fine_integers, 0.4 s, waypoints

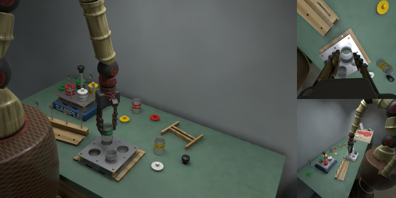R 453 -61 126, 0 -1 -100, 93 -36 0, 47. Base. Camera -297 -838 896, 69 52 -50, 64 -77 8
45276,-6091,12629,25909,17699,-76,4710,0,0,0

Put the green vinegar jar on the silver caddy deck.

45309,-5596,11865,25914,17690,49,4388,18,51,3
